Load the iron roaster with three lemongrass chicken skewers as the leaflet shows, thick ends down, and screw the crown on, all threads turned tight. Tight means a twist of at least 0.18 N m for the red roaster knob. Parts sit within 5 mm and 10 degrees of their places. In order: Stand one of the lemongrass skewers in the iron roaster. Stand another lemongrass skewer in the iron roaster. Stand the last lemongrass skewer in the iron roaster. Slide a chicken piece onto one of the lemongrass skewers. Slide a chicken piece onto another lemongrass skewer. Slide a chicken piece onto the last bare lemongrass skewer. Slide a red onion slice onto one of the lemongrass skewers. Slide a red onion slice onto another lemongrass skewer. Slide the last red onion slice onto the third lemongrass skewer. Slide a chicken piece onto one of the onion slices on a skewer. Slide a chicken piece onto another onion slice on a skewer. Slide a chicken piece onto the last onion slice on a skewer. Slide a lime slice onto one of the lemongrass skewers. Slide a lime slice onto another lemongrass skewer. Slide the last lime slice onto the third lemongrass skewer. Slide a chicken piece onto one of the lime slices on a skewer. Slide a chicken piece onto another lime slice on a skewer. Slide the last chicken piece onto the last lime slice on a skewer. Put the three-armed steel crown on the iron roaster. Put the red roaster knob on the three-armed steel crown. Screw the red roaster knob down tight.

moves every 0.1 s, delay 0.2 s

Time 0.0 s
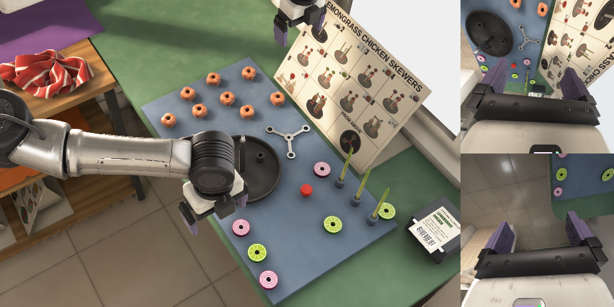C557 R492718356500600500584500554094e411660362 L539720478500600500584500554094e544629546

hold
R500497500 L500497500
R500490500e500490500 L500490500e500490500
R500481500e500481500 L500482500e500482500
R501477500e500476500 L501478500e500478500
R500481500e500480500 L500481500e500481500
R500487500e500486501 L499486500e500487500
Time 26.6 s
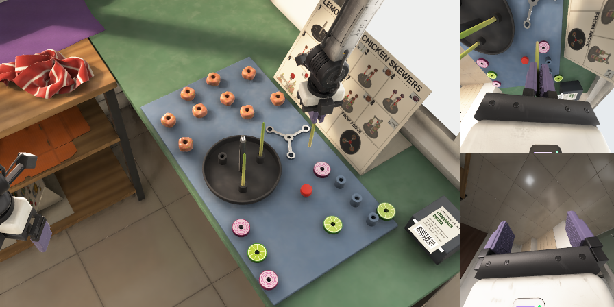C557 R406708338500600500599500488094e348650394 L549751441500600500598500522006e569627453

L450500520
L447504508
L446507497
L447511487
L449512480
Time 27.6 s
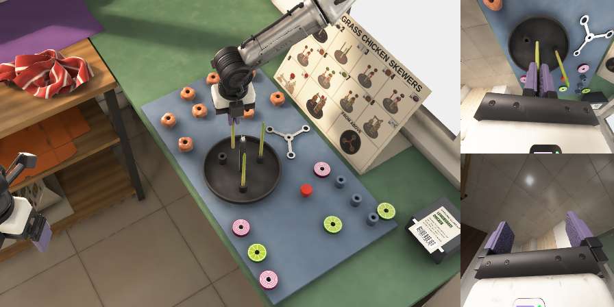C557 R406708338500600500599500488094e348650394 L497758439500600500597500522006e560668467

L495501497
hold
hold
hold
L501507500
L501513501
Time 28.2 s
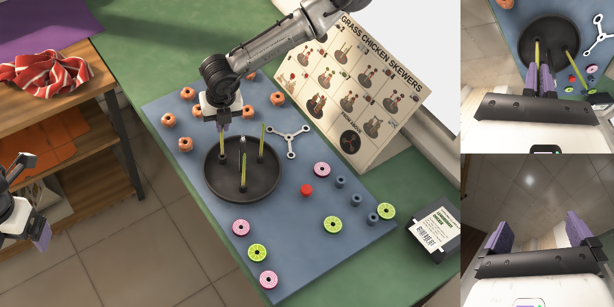C557 R406708338500600500599500488094e348650394 L493759437500600500597500522006e558672466

L501518501
L500519500
L500517499
L500512500
L500506500
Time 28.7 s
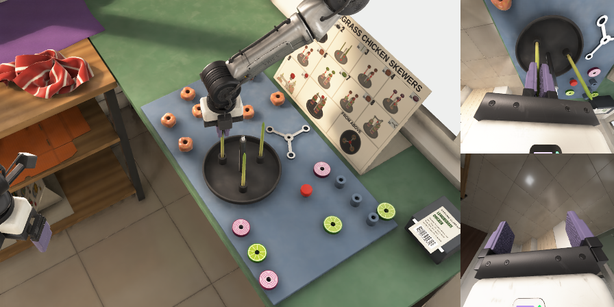C557 R406708338500600500599500488094e348650394 L493765437500600500598500522006e556676467

hold
hold
L500501501500500500519
hold
hold
hold
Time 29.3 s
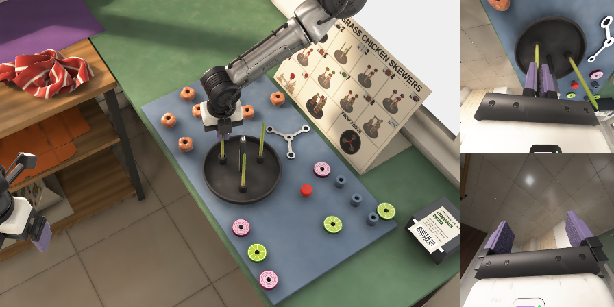C557 R406708338500600500599500488094e348650394 L493768437500600500597500522006e555678467

hold
hold
hold
hold
hold
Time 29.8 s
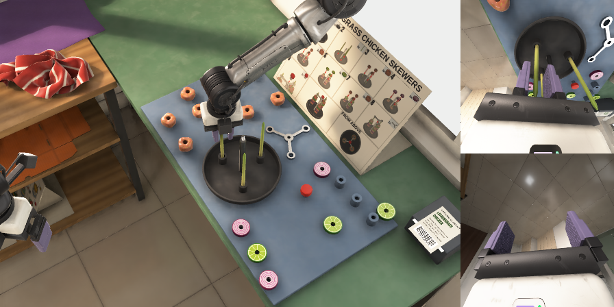C557 R406708338500600500599500488094e348650394 L493768437500600500597500522025e555678467

L500483500504497501533
L499467503509493502500
L497460510512490503500
L492467521514489505500
L486487534515489506500
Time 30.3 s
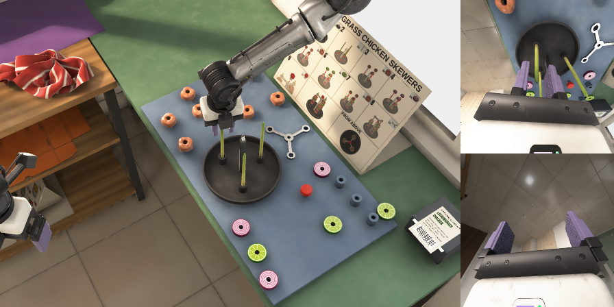C557 R406708338500600500599500488094e348650394 L493758439497599510595500530038e558672465

L482510541515488506500
L480528545515488507500
L481536544515488507500
L483538541514489507500
L482538541513488508500
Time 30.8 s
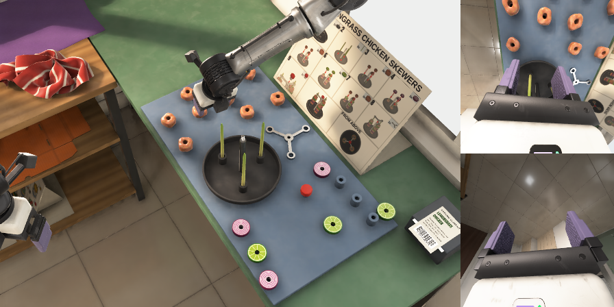C557 R406708338500600500599500488094e348650394 L484763459481592533587500549058e556676471

L481537541513488509500
L483536539512489509500
L486529531510491508500
L490521522507493506500
L495511511
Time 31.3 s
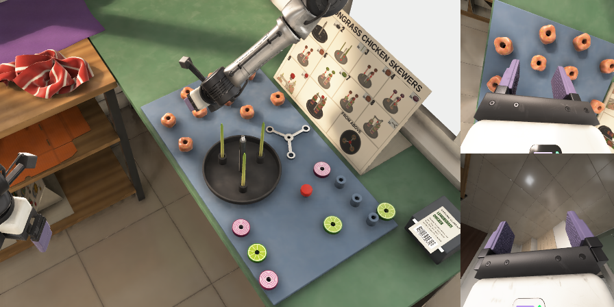C557 R406708338500600500599500488094e348650394 L475782479460579546576500566058e547688480

hold
hold
hold
hold
L502511500
L503522501
